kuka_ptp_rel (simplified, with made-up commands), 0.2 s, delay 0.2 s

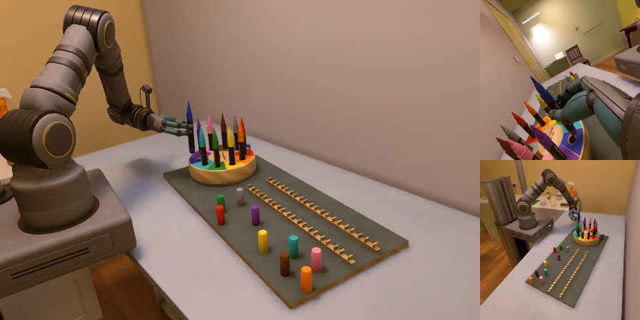R joints -37 44 21 105 109 -104 55, 415 160 161, 89 -38 -25, -39 -92 1, 11, tips 13 27 105, 17 51 105, 3 52 105. Torso joints 551. Base. Camera 63 -745 474, 44 80 -40, 86 -51 -7

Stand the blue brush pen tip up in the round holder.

PTP_REL {A1 -0.55, A2 -0.06, A3 -0.70, A4 -0.14, A5 0.29, A6 0.35, A7 -0.23}
GRIP(0.0)
